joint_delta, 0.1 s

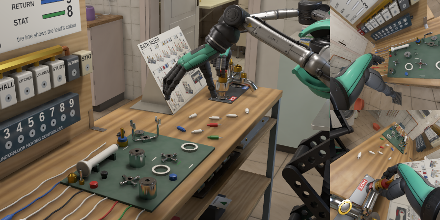R joints 103 55 -105 85 130 -69 -73, 506 -215 115, -1 -2 -100, -5 100 -2, 27, tips 14 25 124, 24 67 125, 6 68 125, -10 40 60, -21 39 54. L joints 100 122 -68 129 83 -81 36, 312 494 273, 1 0 -100, -88 -47 -1, 96, tips 15 12 123, 21 -106 124, 4 -106 125, -13 -107 122, -28 -104 102. Torso joints 269. Base. Camera -158 1464 648, 46 -81 -36, -87 -49 0

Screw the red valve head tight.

R546584454638377675811485t502515496i499493498m500491497r500500499l500501498 L499499500501499500502500 B500500500
